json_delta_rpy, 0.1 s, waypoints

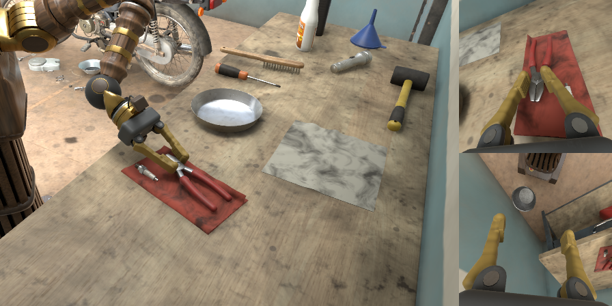R 365 7 179, 0 0 -100, 0 100 0, 100. L 519 491 30, 71 56 -43, 62 -79 -1, 20. Camera 1127 341 543, -72 32 -61, 34 94 8

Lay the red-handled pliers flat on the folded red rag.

{"right": {"position": {"x": 0.5, "y": 0.3, "z": 0.7}}, "left": {"position": {"x": -0.3, "y": -0.2, "z": -6.7}, "rotation": {"roll": -0.3, "pitch": 0.5, "yaw": 0.0}, "grip": 0.34}}
